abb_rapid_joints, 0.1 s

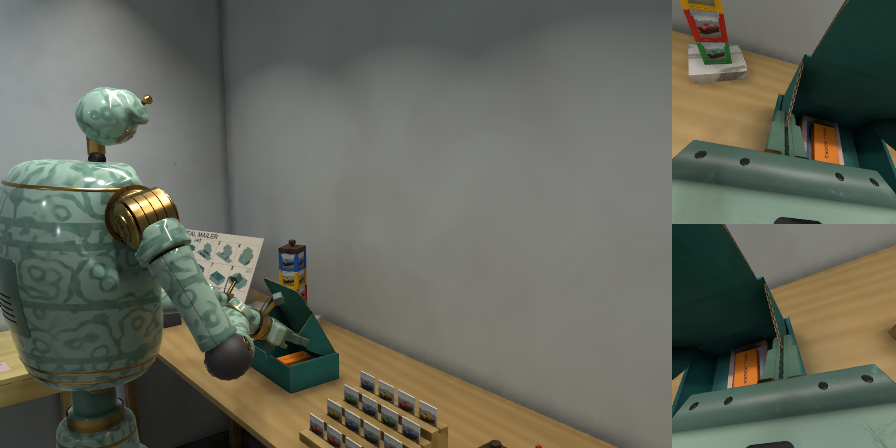R joints 19 32 -57 111 -6 -84 104, 480 -174 887, 87 -14 -47, -17 -98 -4, 2. L joints 19 10 -52 98 -13 -71 80, 502 28 887, 87 -7 -48, -7 -100 2, 2. Torso joints 389. Base. Camera -447 -1381 1459, 65 74 -17, 75 -66 -1
T_ROB_R: MoveAbsJ [19.3,31.6,-56.6,111.0,-5.6,-84.4,104.0], vmax, fine, tool0;
T_ROB_R: g_MoveTo 2.1;
T_ROB_L: MoveAbsJ [18.7,9.5,-52.2,98.0,-12.7,-70.9,79.9], vmax, fine, tool0;
T_ROB_L: g_MoveTo 2.1;
Set_torso [388.5];
Set_base [0.0,0.0,0.0];

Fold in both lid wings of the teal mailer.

T_ROB_R: MoveAbsJ [17.0,31.4,-61.1,105.0,-23.8,-79.7,113.5], vmax, fine, tool0;
T_ROB_R: g_MoveTo 0.0;
T_ROB_L: MoveAbsJ [17.1,12.2,-57.1,93.0,-31.7,-62.3,92.5], vmax, fine, tool0;
T_ROB_L: g_MoveTo 0.0;
